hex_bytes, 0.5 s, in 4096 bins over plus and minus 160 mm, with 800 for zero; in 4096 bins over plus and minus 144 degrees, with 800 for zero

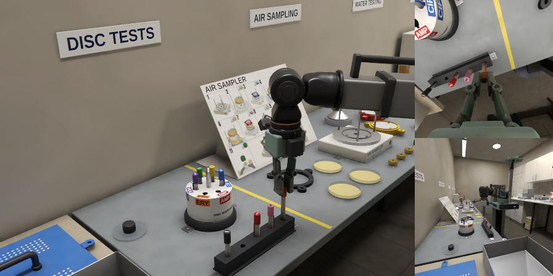R 152 435 814, 0 100 0, 92 0 39, 12. Base. Camera 554, -2 36 93, 100 4 0

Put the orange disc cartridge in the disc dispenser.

895709515800800ABAFFF800800800
